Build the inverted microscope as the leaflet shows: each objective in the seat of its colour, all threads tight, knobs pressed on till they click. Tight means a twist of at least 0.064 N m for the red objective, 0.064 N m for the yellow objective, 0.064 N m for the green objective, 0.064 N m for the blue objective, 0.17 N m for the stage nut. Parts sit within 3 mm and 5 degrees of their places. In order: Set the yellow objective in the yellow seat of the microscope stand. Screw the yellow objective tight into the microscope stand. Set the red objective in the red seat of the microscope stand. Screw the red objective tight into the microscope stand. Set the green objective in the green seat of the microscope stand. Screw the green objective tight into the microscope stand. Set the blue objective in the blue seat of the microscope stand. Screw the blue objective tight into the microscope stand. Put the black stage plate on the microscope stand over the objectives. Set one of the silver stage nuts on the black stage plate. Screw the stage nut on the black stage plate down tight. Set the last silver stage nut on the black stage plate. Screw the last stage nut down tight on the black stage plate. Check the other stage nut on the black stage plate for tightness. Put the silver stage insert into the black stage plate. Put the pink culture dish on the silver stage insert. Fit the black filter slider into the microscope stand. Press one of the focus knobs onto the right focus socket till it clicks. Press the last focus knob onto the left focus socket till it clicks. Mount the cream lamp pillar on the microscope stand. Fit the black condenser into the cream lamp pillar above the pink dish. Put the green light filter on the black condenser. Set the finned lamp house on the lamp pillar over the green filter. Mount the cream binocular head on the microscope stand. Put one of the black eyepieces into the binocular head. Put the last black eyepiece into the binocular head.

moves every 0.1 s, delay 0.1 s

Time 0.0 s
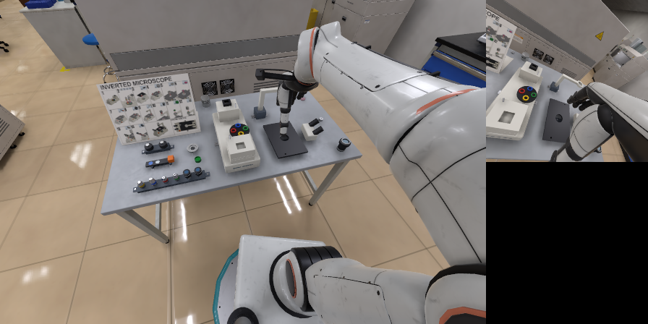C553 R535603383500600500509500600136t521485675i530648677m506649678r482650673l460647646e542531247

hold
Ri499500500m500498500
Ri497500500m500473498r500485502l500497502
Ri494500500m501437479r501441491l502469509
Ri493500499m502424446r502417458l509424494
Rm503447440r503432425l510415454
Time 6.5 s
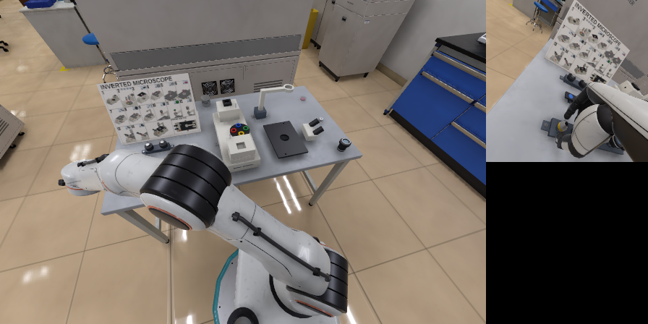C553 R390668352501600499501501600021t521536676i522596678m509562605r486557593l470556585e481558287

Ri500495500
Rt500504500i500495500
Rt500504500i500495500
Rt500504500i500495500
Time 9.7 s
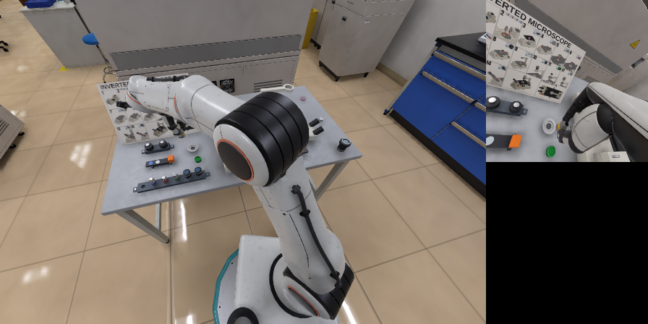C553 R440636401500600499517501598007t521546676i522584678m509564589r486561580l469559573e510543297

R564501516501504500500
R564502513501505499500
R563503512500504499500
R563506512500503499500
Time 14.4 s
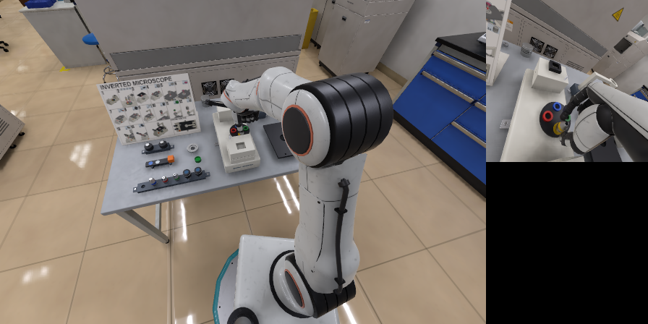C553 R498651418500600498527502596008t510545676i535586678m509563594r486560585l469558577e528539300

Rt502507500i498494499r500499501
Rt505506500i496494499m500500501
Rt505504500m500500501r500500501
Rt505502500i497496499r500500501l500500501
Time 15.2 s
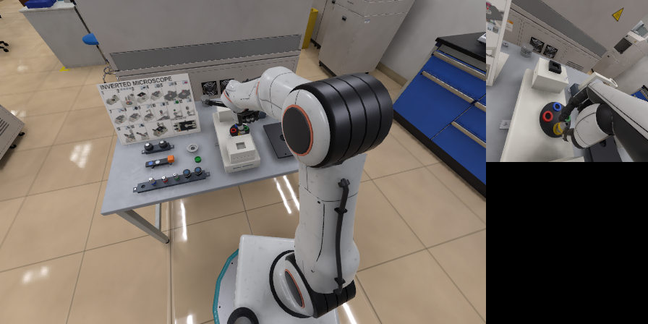C553 R498651418499600498527502596002t510549676i533582678m509563598r486559588l469558579e528539300

Rt510502499i494497499m500500501r500500501
Rt509503499i494496499
Rt508504499i496495499
Rt504500499i497500499
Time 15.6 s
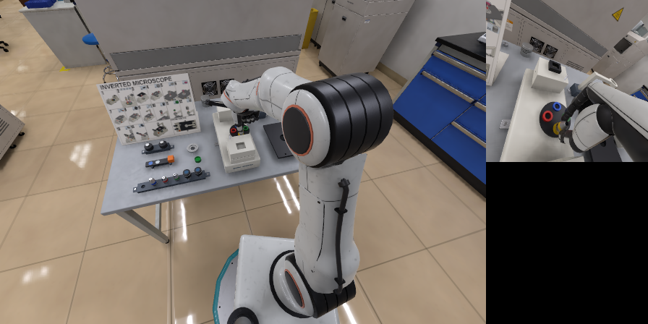C553 R499651418500600498527502596007t519545677i524585678m509563598r486559588l469558580e528539300

Rt503497499i499503499
Rt502496500i500504500
Rt497497500i503503500
Rt490501500i510500500
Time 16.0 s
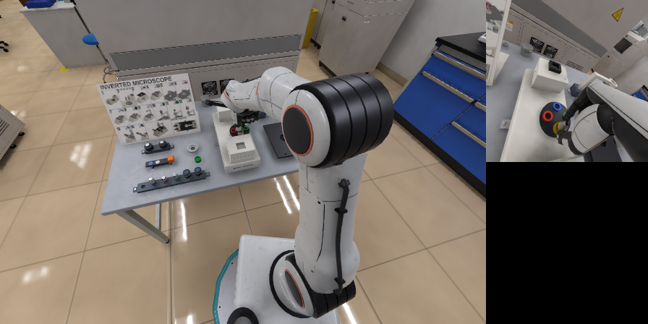C553 R498650418499600498527502596012t523542676i523588678m510563599r486559588l469558580e528539300

Rt485505500i514495500
Rt485508500i513492500
Rt492508500i506492500
Rt500507500i500493499
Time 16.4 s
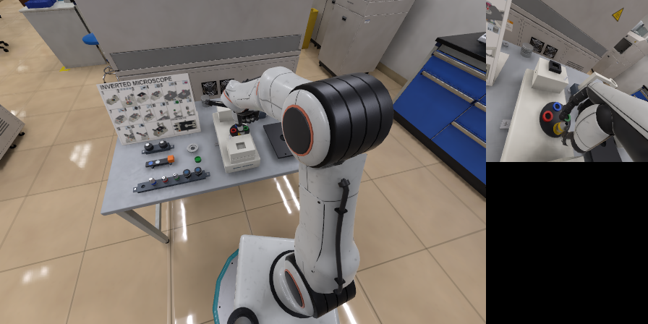C553 R498650418499600498527502596004t505547676i539583678m509563599r486559588l469558580e528539300

Rt505507500i497494499
Rt505506500i496495499
Rt505503500i497496499
Ri496497499
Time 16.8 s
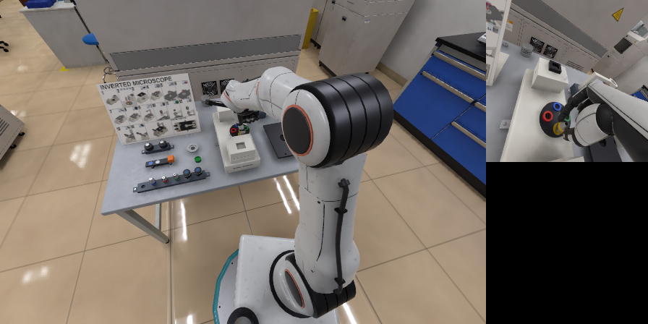C553 R498650418499600498527502596000t507553677i537579678m509563599r486559588l469558580e528539300

Rt507501499i496498498
Rt508500499i494499498
Rt509500499i493498498
Rt510501499i493497499
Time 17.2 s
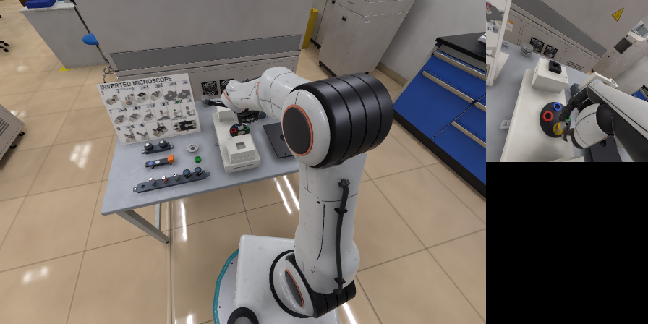C553 R498651418499600498527502596003t511549676i532583678m509563599r486559588l469558580e528539300

Rt510503499i494496499
Rt508504499i495495499
Rt506505498i497495498
Rt503498499i498501499
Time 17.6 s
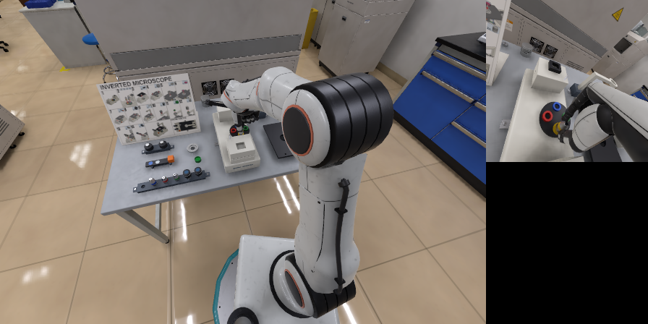C553 R499651418500600498527502596007t520545677i523585679m509563599r486559588l469558580e528539300

Rt502496499i500504499
Rt500497500i502504500
Rt493499500i507502500
Rt486503500i512497500
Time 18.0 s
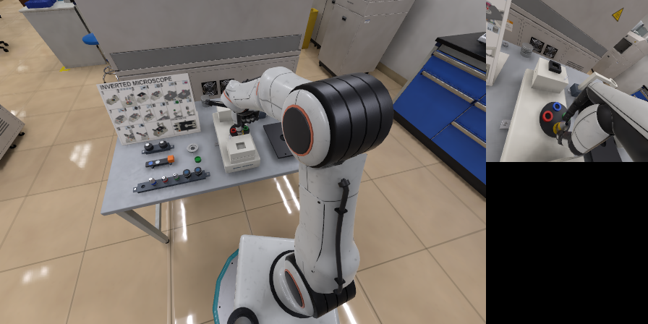C553 R498650418499600498527502596013t522542676i524589678m509563599r486559588l469558580e528539300

Rt484507500i514493500
Rt490508500i510492500
Rt497508500i503493500
Rt503507500i497494499
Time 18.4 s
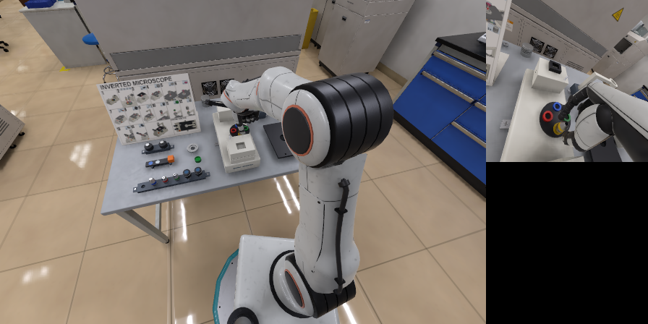C553 R498650418499600498527502596002t505549676i540581678m509563599r486559588l469558580e528539300

Rt505506500i495494499
Rt505503500
Rt505502500i497497499
Rt506501499i496498498
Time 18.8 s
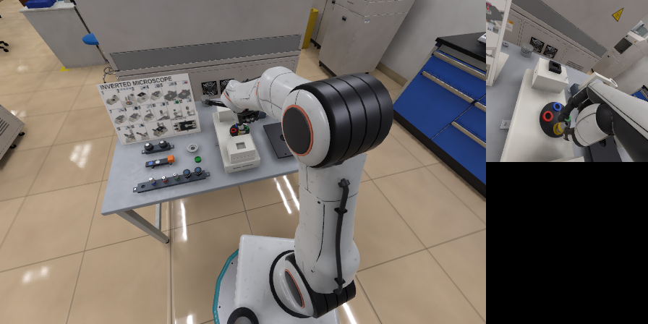C553 R498650418499600498527502596000t507552677i536579678m509563599r486559588l469558580e528539300

Rt508501499i495498498
Rt508500499i494498498
Rt510501499i494497498
Rt510502499i494497498
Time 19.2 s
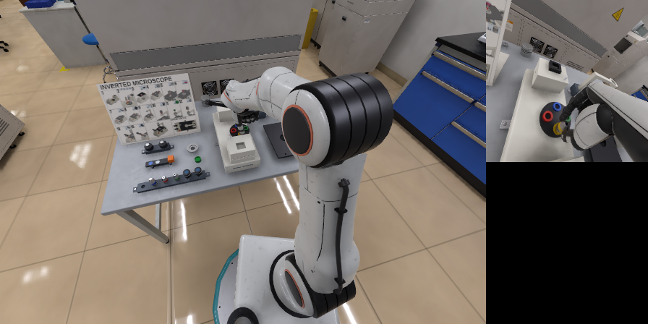C553 R498651418499600498527502596004t513548676i530583678m509563599r486559588l469558580e528539300

Rt509504499i494496499
Rt508505499
Rt504499500i497500500
Rt502496499i499503499
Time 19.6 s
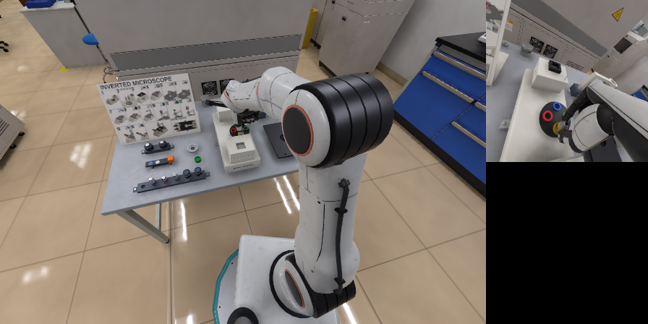C553 R499651418500600498527502596007t520545677i523585678m509563599r486559588l469558580e528539300

Ri500504499
Rt496498500i505502500
Rt489501500i511499500
Rt484506500i514495500
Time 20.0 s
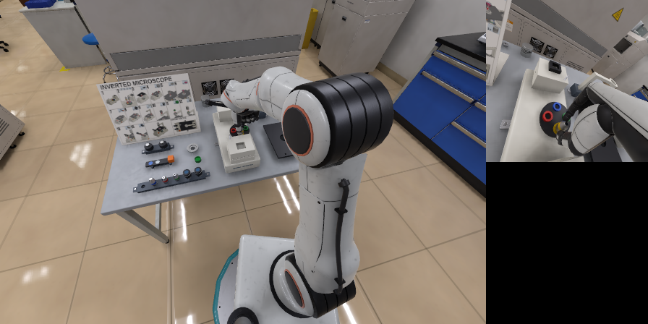C553 R498650418499600498527502596013t519542676i526589678m509563599r486559588l469558580e528539300

Rt486508500i512493500
Rt494508500i505493500
Rt501507500i499493499
Rt505507500i496493499
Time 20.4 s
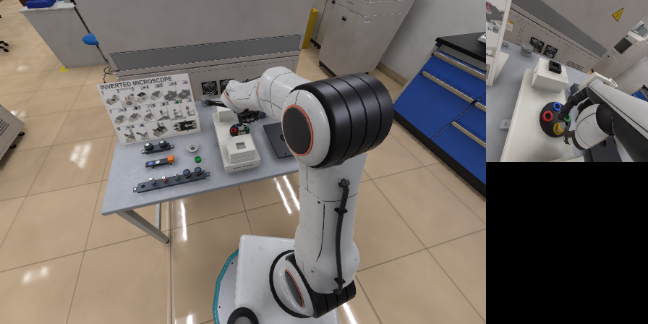C553 R498650418499600498527502596000t505550676i539581678m509563599r486559588l469558580e528539300

Rt505504500i496495499
Rt505503500i497496499
Rt506502500i497497499
Rt507501499i495498498
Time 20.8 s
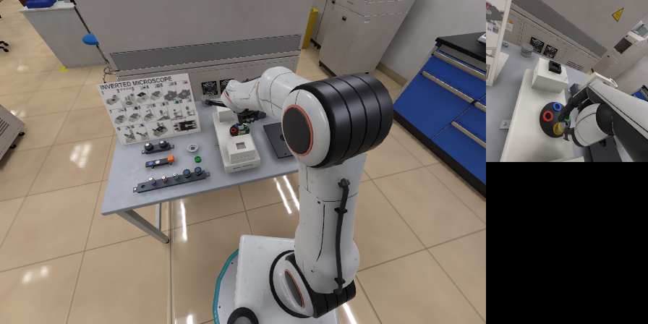C553 R498650418499600498527502596000t507552677i536579678m509563599r486559588l469558580e528539300

Rt509500499i494499498
Rt509500499i493498498
Rt510502499i494497499
Rt509503499i494496499
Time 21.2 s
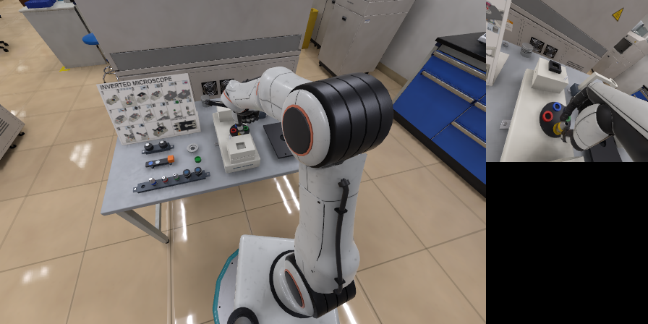C553 R498651418499600498527502596005t514547677i529584678m509563599r486559588l469558580e528539300

Rt508504499i495495499
Rt505500499i497499499
Rt503498499i499502499
Rt502496499i500504499
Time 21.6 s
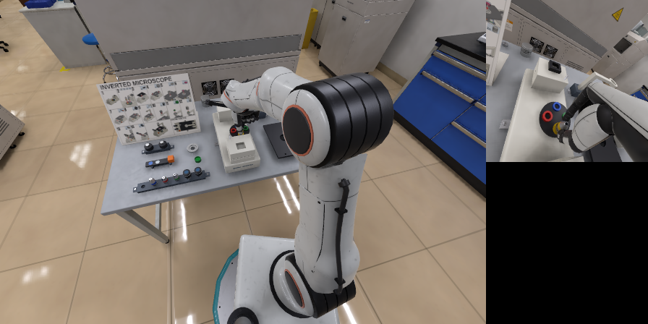C553 R499651418500600498527502596009t521544676i523585678m509563599r486559588l469558580e528539300

Rt498497500i502503500
R501499499t491500500i508501500
Rt485504500i513496500
Rt486508500i514493500
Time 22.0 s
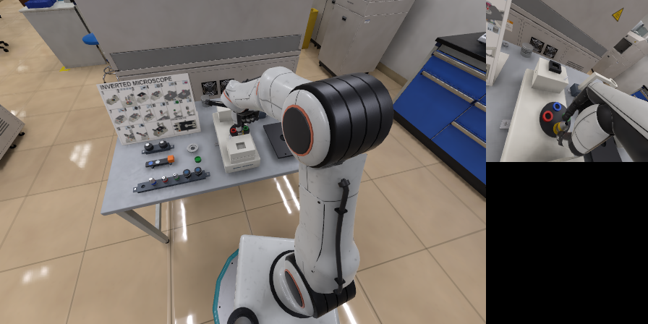C553 R498650418499600498527502596013t518541676i526589678m509563599r486559588l469558580e528539300

Rt491508500i508492500
Rt499507500i502493500
Rt504507500i497493499
Rt505506500i495494499
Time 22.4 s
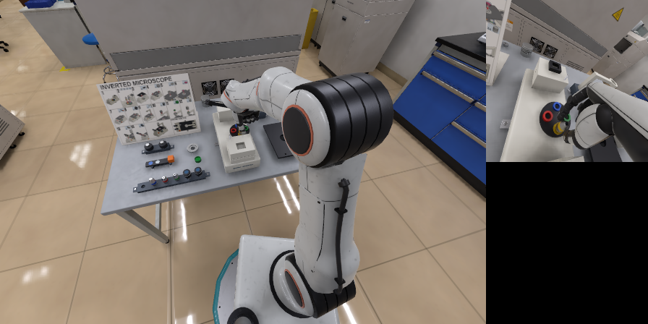C553 R498651418499600498527502596000t506551676i539579678m509563599r486559588l469558580e528539300

Rt505503500i496496499
Rt505502500i496497499
Rt506501499i496498498
Rt508501499i495498498
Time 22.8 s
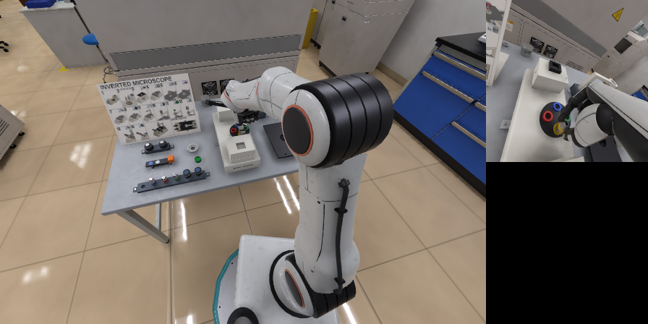C553 R498650418499600498527502596000t507552677i536580679m509563599r486559588l469558580e528539300

Rt509501499i494498498
Rt510501499i493497498
Rt509503499i493496498
Rt509504499i495496499
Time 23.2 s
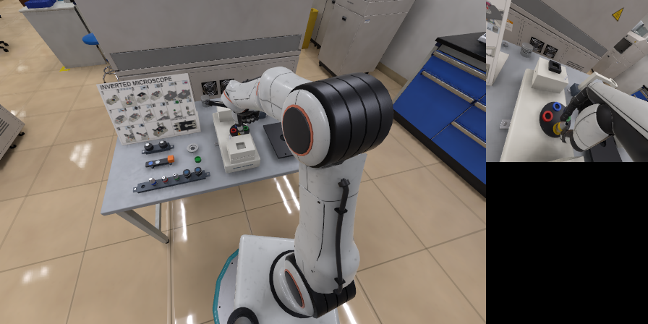C553 R499651418499600498527502596006t516546676i527584678m509563599r486559588l469558580e528539300

Ri497495499
Rt503499500i498501500
Rt502496499i499504499
Rt501496499i501504499
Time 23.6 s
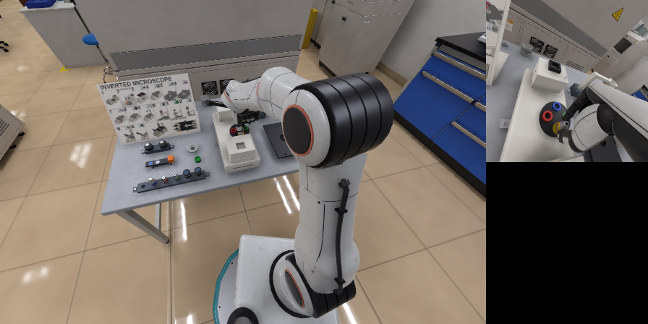C553 R499651418500600498527502596009t521544677i522586678m509563599r486559588l469558580e528539300

Rt495498500i506502500
Rt488502500i512498500
Rt484507500i514494500
Rt488509500i510492500
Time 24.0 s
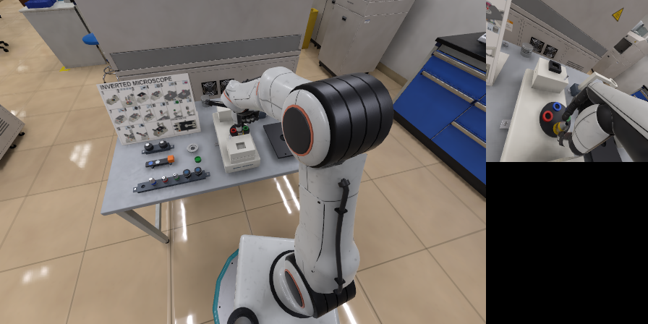C553 R498651418499600498527502596011t513543676i532587678m509563599r486559588l469558580e528539300

Rt495508500i504493500
Rt502507500i498493499
Rt505506500i496493499
Rt505503500i496496499
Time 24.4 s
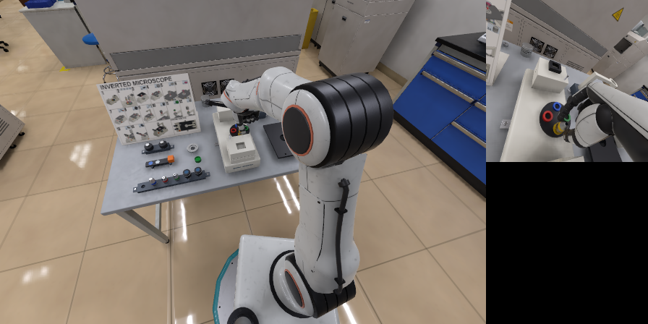C553 R498651418499600498527502596000t506552676i538579678m509563599r486559588l469558580e528539300

Rt505502500
Rt506501499i496498498
Rt507501499i495498498
Rt509501499i494498499
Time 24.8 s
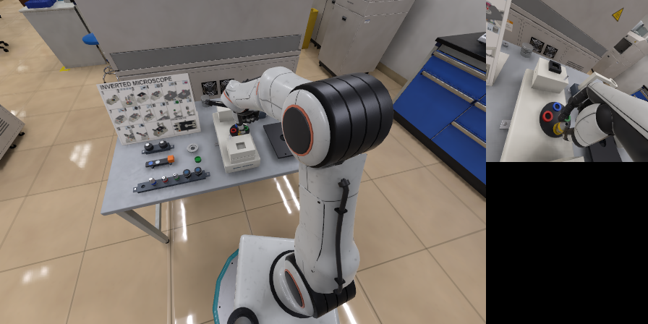C553 R498651418499600498527502596000t508551677i535580678m509563599r486559588l469558580e528539300

Rt510501499i494497499
Rt510502499i494497498
Rt509503499i494496498
Rt507505499i495495499
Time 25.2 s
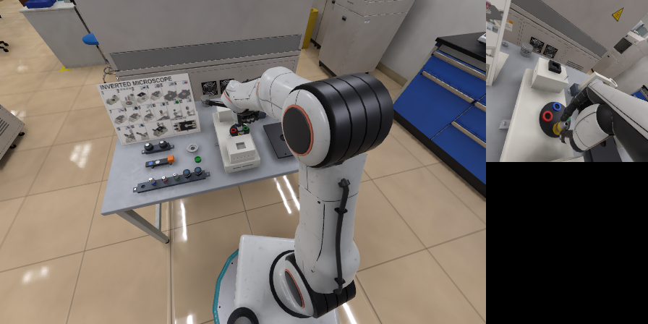C553 R499651418499600498527502596007t517546677i527585678m509563599r486559588l469558580e528539300

Rt504500500i497500500
Rt503497500i499503500
Rt502496499i500504499
Rt497497499i503503499
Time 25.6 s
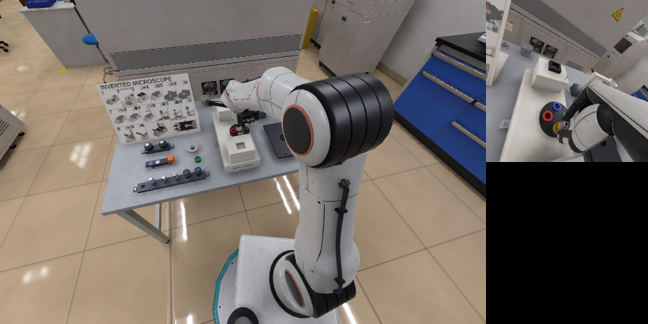C553 R498651418499600498527502596010t522543677i522587678m509563599r486559588l469558580e528539300

Rt490500500i509500500
Rt485505500i514495500
Rt486508500i514492500
Rt493508500i507493500
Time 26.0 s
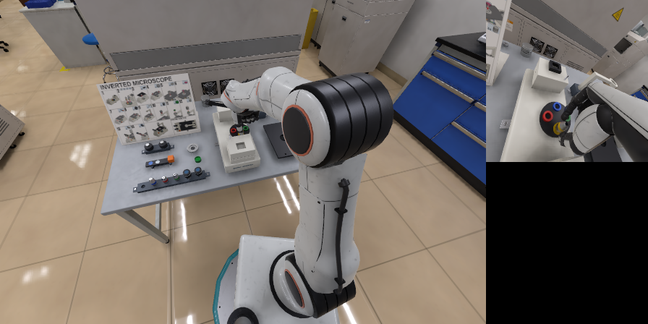C553 R498651418499600498527502596009t509544676i535585678m509563599r486559588l469558580e528539300

Rt500507500i500494500
Rt504507500i496494499
Rt505506500i496494499
Rt505503500i497496499
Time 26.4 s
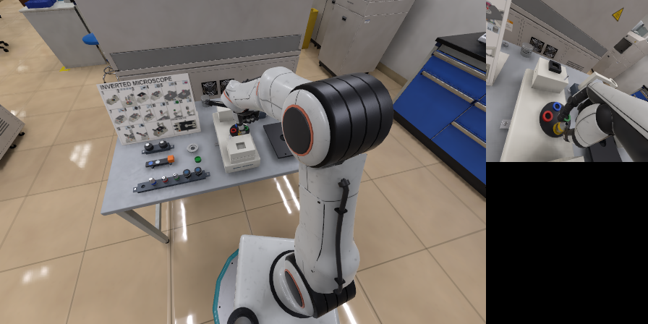C553 R498651418499600498527502596000t507552677i537579678m509563599r486559588l469558580e528539300

Ri496497499
Rt506501499i495498498
Rt508500499i494498498
Rt510501499i494498498
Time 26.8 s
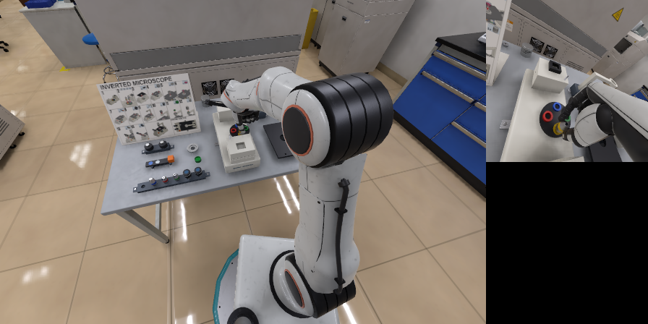C553 R498651418499600498527502596001t509550677i534582678m509563599r486559588l469558580e528539300

Rt510502499i494497498
Rt510503499i494496499
Rt508504499i494495499
Rt507505498
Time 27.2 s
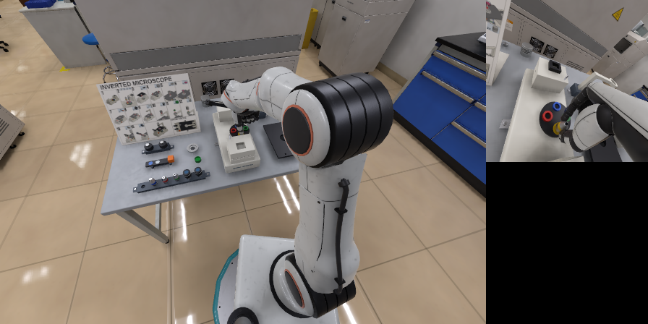C553 R499651418500600498527502596007t519546677i525585678m509563599r486559588l469558580e528539300

Rt503499499i498501499
Rt501496499i500504499
Rt499496500i502504500
Rt493499500i507502500
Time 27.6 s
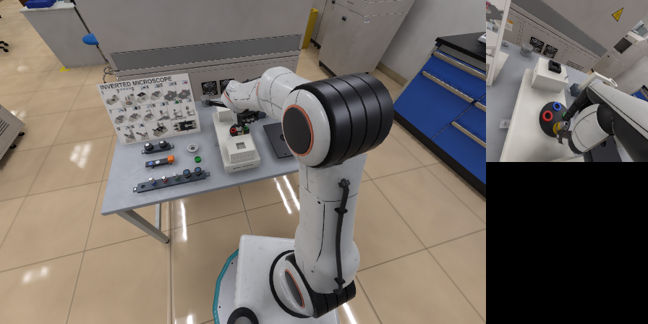C553 R498651418499600498527502596011t522543676i522587678m510563599r486559588l469558580e528539300

Rt487503500i513497500
Rt485508500i514493500
Rt490508500i510492500
Rt497507500i503493499
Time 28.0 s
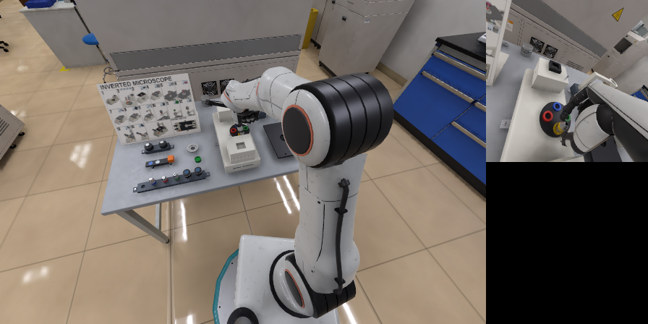C553 R498651418499600498527502596006t507546676i538584678m509563599r486559588l469558580e528539300

Rt502507500i497494499
Rt505506500i495494499
Rt505503500i496496499
Ri497497499
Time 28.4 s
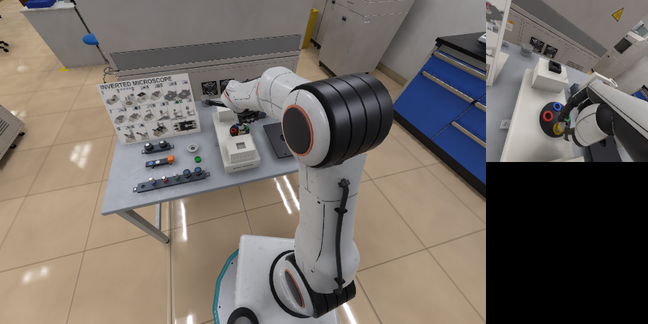C553 R498650418499600498527502596000t507552677i537579678m509563599r486559588l469558580e528539300

Rt506501499i496498498
Rt507501499i495498498
Rt509501499i494498498
Rt510501499i494497499
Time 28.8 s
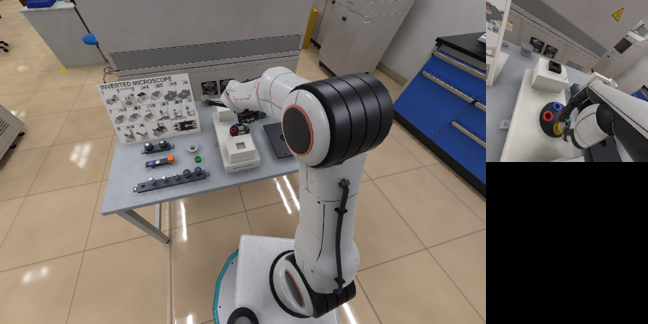C553 R498651418499600498527502596002t510549676i533582678m509563599r486559588l469558580e528539300

Rt510502499i493497499
Rt509504499i494496499
Ri496495498
Rt504500499i498500499
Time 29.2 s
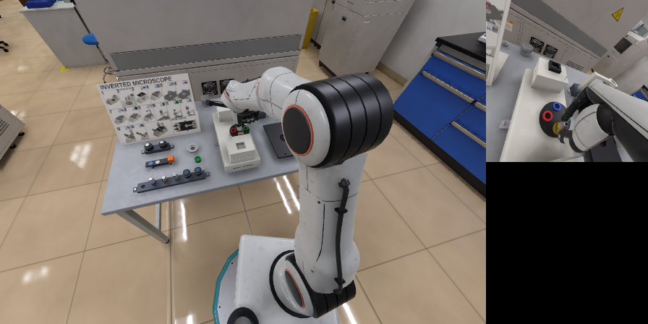C553 R499651418500600498527502596007t519545677i524585678m509563599r486559588l469558580e528539300

R500499499t502497499i499503499
Rt501496500i500504500
Rt496498500i505502500
Rt489501500i511499500
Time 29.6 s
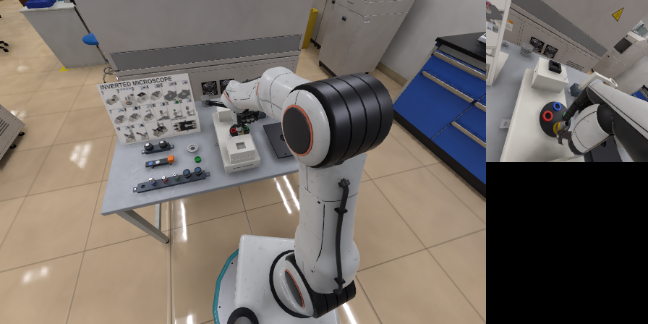C553 R498651418499600498527502596012t522542676i523588678m510563599r486559588l469558580e528539300

Rt485506500i514495500
Rt487508500i512493500
Rt494508500i505493500
Rt501507499i499493499
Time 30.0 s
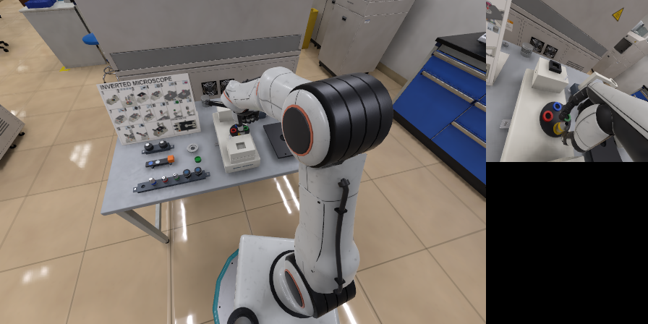C553 R498651418499600498527502596003t505548676i539582678m509563599r486559588l469558580e528539300

Rt505506500i496493499
Rt505504500i496495499
Rt505503500i497496499
Rt505502500i496497499
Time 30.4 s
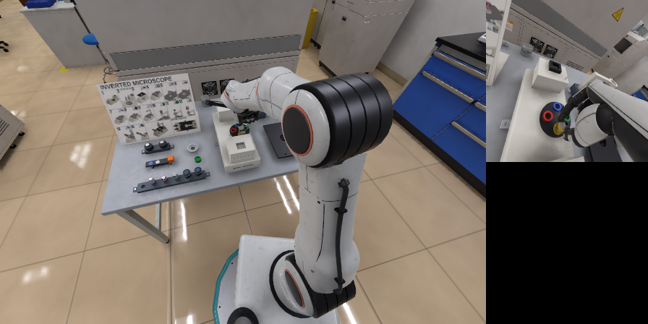C553 R498651418499600498527502596000t507552676i537579678m509563599r486559588l469558580e528539300

Rt507501499i495498498
Rt508500499i494499498
Rt510501499i494498498
Rt510502499i493497498
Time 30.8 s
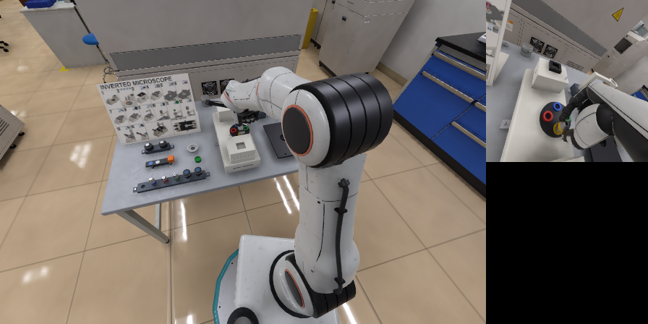C553 R498651418499600498527502596003t512548676i531583678m509563599r486559588l469558580e528539300

Rt510503499i494496499
Rt508504499i495495499
Rt505500500i497499500
Rt503498499i499502499
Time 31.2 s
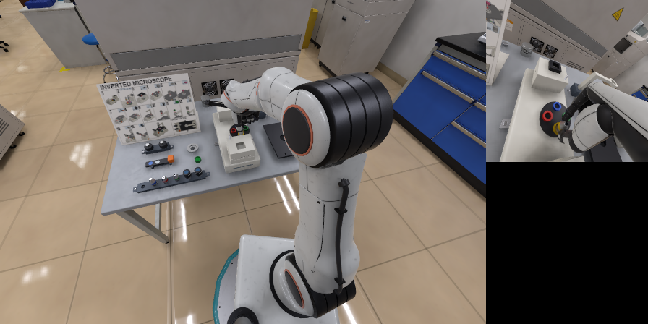C553 R499651417500600498527502596007t520545677i523585678m509563599r486559588l469558580e528539300

Rt502496499i500504499
Rt498497500i502503500
Rt491499500i508501500
Rt485504500i513496500
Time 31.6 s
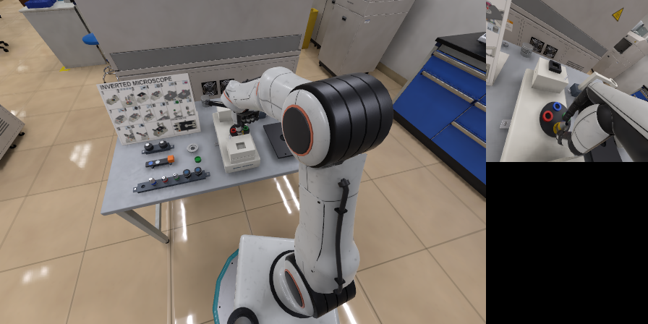C553 R498651418499600498527502596013t521541676i524589678m509563599r486559588l469558580e528539300

Rt485508500i514493500
Rt491508500i508492500
Rt499508500i502493500
Rt504507500i497493499
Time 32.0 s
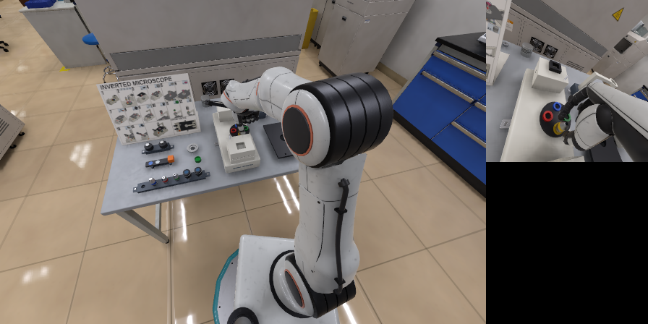C553 R498651418499600498527502596001t504549676i539581678m509563599r486559588l469558580e528539300

Rt505506500i495494499
Rt505503500i496496499
Rt505502499i496497498
Rt506501499i496498498
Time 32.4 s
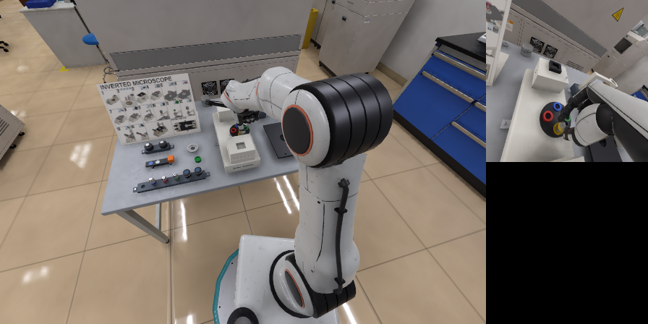C553 R498651418499600498527502596000t507552677i536579679m509563599r486559588l469558580e528539300

Rt508501499i495498498
Rt509501499i494498498
Rt510501499i494497498
Rt510503499i494496498
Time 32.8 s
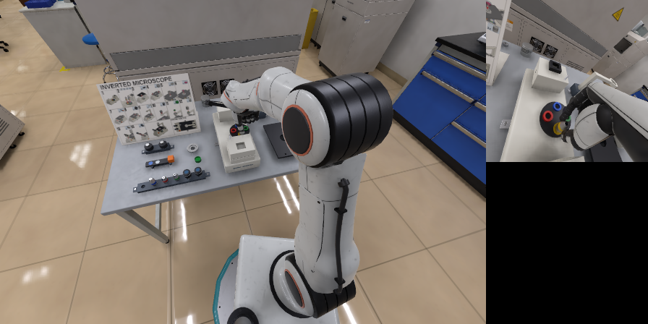C553 R498651418499600498527502596004t512548676i531583678m509563599r486559588l469558580e528539300

Rt509504499i495495499
Ri496495499
Rt503499500i497501500
Rt502496499i499504499
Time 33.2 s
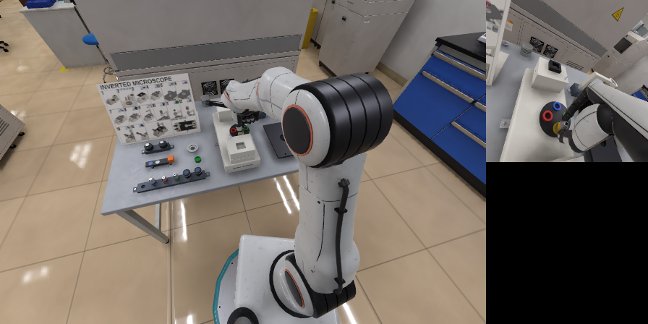C553 R499651417500600498527502596007t521545677i523585678m509563599r486559588l469558580e528539300

Rt500496499i501504499
Rt495498500i506502500
Rt488502500i512498500
Rt484507500i514494500
